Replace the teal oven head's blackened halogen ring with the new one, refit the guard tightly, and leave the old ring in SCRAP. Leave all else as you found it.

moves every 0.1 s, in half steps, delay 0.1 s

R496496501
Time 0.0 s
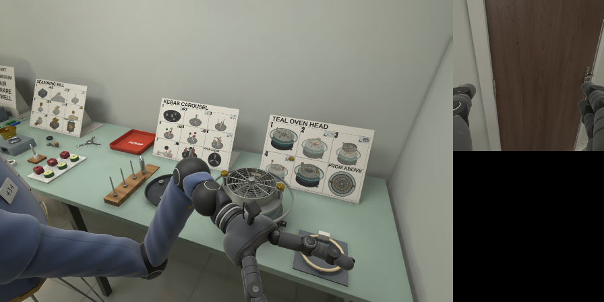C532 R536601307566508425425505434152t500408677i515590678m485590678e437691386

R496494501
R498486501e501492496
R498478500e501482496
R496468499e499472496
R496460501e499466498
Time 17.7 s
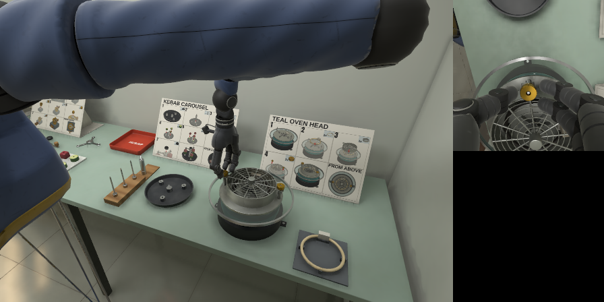C532 R501634438500600500553500585030t500473677i515525678m485525678e555509354

hold
hold
R500498500
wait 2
R497496497
hold
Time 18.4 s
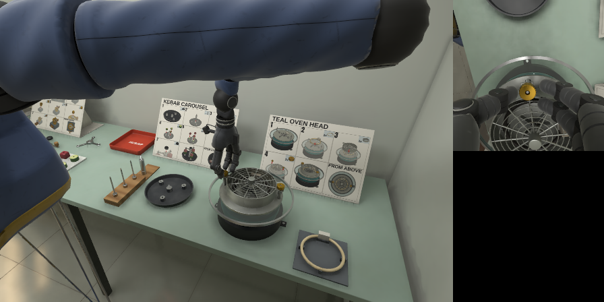C532 R501634438500600500553500585030t500473677i515525678m485525678e555509354

R494496499500498500500t500505500i500496500m500496500
R493496496500494500500
R493496496498492500500t500505500i500496500m500496500
R495496497500490500500t500505500i500496500m500496500
R496496499500490500500t500505500i500496500m500496500
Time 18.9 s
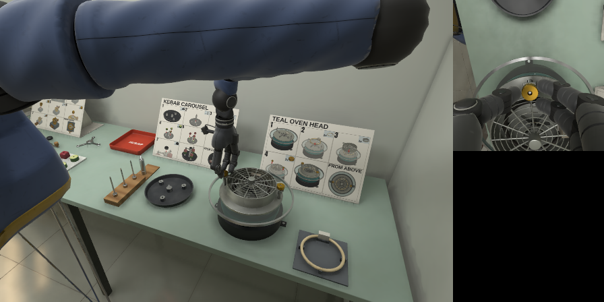C532 R500634437500600500548500588020t500478677i515521678m485521678e555509354

R496498499500492500500t500505500i500496500m500496500
R496498499500490500500t500499499i500496500m500496500
R498498500500490500500t500502499i500501500m500501500
R498498500500490500500t500507498i500497499m500497499
R496498499500488500500t500513496i500494497m500494497
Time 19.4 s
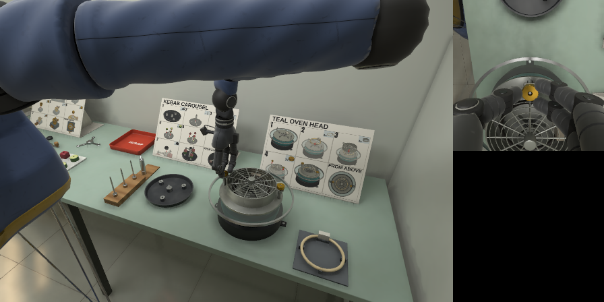C532 R500634437500600499540501592015t500480677i515519678m485518678e555509354

R498498500500480500500t500515494i500490496m500490496e501496496
R498498500500466500500i500491497
R498500500502446500500
R500500500502424500500t500511496i500495499m500493498e500502492
R500500500500408500500t500507498i500498500m500496499
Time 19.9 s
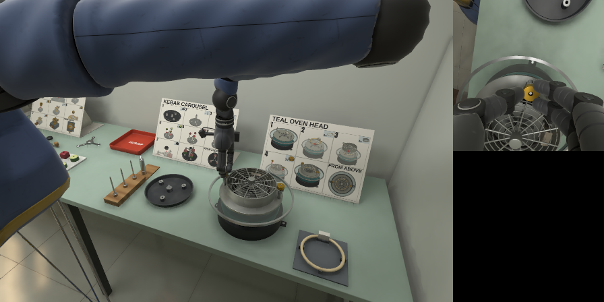C532 R500634437500600500500500600011t500483676i515516677m485517677e555508354

R498502501500404500500t500504499i500500501m500498500e500500502
R498502501502404500500
R498500501502404500500e499500496
R498502500500404500500
R498502501500404500500e500494502
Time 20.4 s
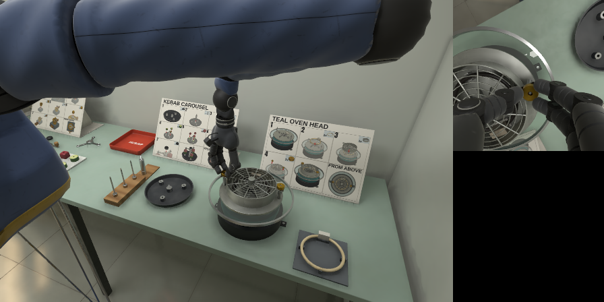C532 R501634437500600500423500563013t500481677i515517678m485517677e555507354

R496502501500404502500
R496502501500402502500
R496502501502404500500e502498492
R496502499502404500500
R494502501500404500500t500507498i500498499
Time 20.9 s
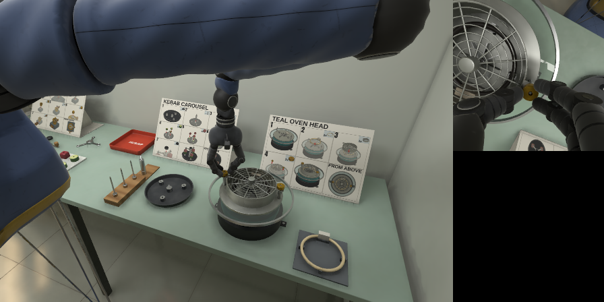C532 R501634438500600500402500480013t500481677i515517678m485517677e555505355

R494502499500404502500e501498496
R494502499500402502500
R494502499500402502500
R492502498500404500500e500500500
R493502496502404500500e499496498
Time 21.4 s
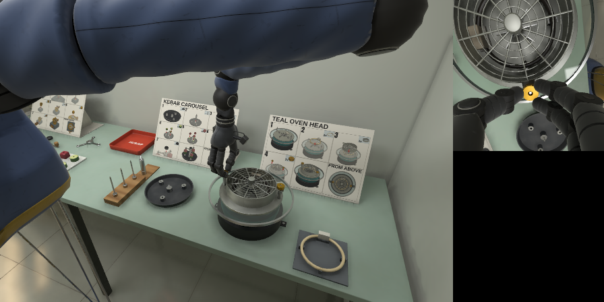C532 R501634439500600500453500412013t500481677i515517678m485517677e554504357

R493502496501404502500t500507497i500496498m500497499e499498498
R495502497500404502500
R495502497500404502500
R495502495500404500500e501500496
R495502495500404500500
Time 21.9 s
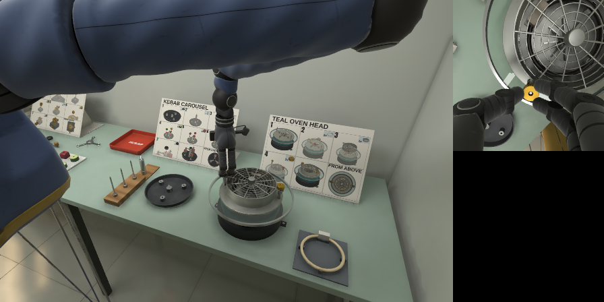C532 R500634439500600500530500405012t500482676i515517677m485517677e554503357

R495502495500404500500e500498498
R497502495500404502500
R497502495500404502500e501498494
R497502495500404500500
R497502495500404500500e501498496
